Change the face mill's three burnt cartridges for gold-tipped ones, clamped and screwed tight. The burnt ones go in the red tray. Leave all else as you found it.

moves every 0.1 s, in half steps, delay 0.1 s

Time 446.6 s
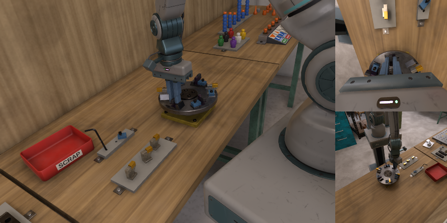C533 R494605428500600500416500555009e519476383

R430444478500464500500
R400470472500450498500
R390488467500444500500
R387500464500442500500
R385502464498442502500
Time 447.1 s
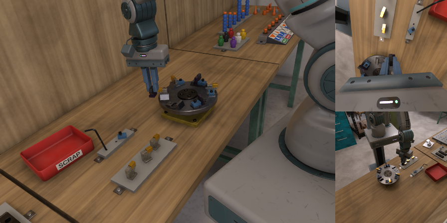C533 R476593422500600500403500525009e517473375

R385502464498442502500
R385500464500442502500
R385500462500442502500
R385500462500442502500
R387502464500442500500
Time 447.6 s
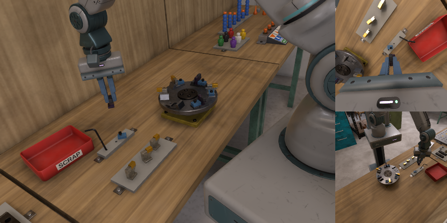C533 R446593412500600500404500473009e505482375

R387502464500442500500
R385502464500442502500
R387506464498442502500
R396528467498448502500
R410556472500456502500
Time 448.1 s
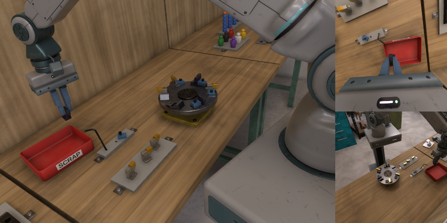C533 R417593402500600500430500429009e491498375

R441586481500470502500
R473602492500486502500
R494600498
R500582500
R502556500
